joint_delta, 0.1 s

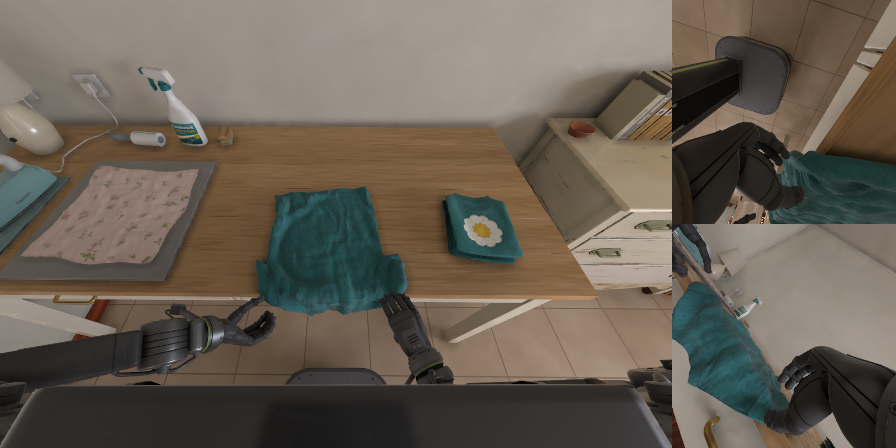R joints 13 58 -97 129 -79 -69 96, 288 -121 832, 69 12 -71, 63 39 67, 35, tips 12 15 104, 17 64 105, 3 63 105, -11 64 102, -23 65 92. L joints 13 80 -74 136 -165 20 60, 293 170 829, 75 -61 -26, 44 18 88, 35, tips 13 -15 105, 18 -63 105, 3 -63 105, -11 -64 102, -23 -66 92. Torso joints 743. Base. Head 0 54. Camera 124 0 1403, 58 0 -81, 0 -100 0

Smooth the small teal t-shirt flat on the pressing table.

R503507499507505508499500t500500500i500500500m500500500r500500500l499500501 L503506500500511492501501t500500500i500500501m501499500r500500501l500500499 B500500500
